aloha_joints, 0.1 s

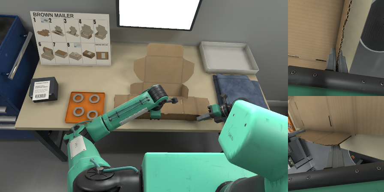R joints 26 54 -49 110 90 -57 33, 469 -176 858, 1 70 -71, -2 -71 -70, 0. L joints 38 22 -59 105 44 -103 -28, 489 66 837, 2 -1 -100, -100 1 -2, 3. Torso joints 701. Base. Camera 36 192 1733, 54 -8 -84, -2 -100 8
[0.657, 0.391, -1.032, 1.839, 0.761, -1.800, -0.482, 0.02, 0.448, 0.944, -0.852, 1.922, 1.575, -0.998, 0.576, 0.00, 0.701, 0.000, 0.000, 0.000]

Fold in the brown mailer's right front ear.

[0.658, 0.389, -1.032, 1.836, 0.765, -1.803, -0.484, 0.00, 0.529, 0.835, -0.869, 1.790, 1.567, -1.054, 0.558, 0.00, 0.701, 0.000, 0.000, 0.000]
